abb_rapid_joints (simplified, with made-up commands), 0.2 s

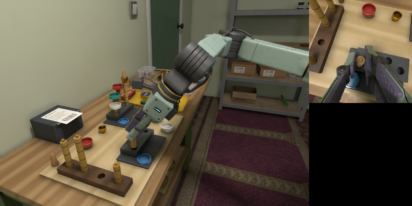R joints 8 99 -85 111 -116 81 77, 659 418 91, 53 30 -79, 50 -87 0, 15. Torso joints 593. Camera 325 726 395, 58 -69 -43, -77 -63 -3
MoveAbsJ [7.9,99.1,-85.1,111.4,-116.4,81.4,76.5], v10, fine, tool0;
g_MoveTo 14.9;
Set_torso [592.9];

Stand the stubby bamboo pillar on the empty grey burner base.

MoveAbsJ [8.0,98.7,-85.6,111.6,-117.0,81.1,76.7], v10, fine, tool0;
g_MoveTo 10.7;
